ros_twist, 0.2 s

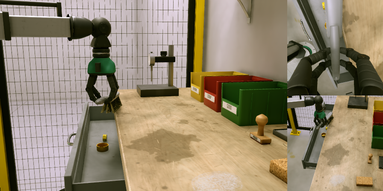R 408 685 976, 0 1 -100, 88 48 0, 15, tips 18 -15 146, 18 16 146, -18 16 146, -18 -15 145. Camera 1072 27 1178, -58 79 -20, 81 59 0

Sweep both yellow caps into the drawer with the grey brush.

twist: {linear: {x: 0.000, y: 0.000, z: 0.000}, angular: {x: 0.00, y: 0.00, z: 0.00}}
gripper: {position: 0.000}
thumb: {thumb_x: 0.000, thumb_y: 0.000, thumb_z: 0.000}
index: {index_x: 0.000, index_y: 0.000, index_z: 0.000}
middle: {middle_x: 0.000, middle_y: 0.000, middle_z: 0.000}
ring: {ring_x: 0.000, ring_y: 0.000, ring_z: 0.000}
